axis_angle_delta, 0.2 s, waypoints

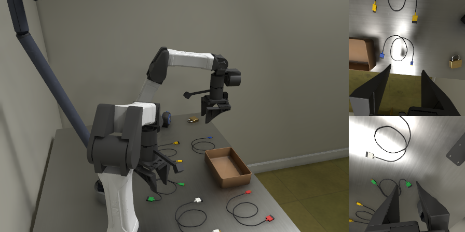R 170 -79 892, 0 -4 -100, -71 -70 3, 45. L 399 296 927, -1 -5 -100, -1 100 -5, 75. Camera 127 -738 1484, 12 88 -46, 99 -13 1

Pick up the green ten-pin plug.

right position: -1.0 0.8 -1.9; rotation: -0.08 0.05 1.00 9.7; gripper: 4.5
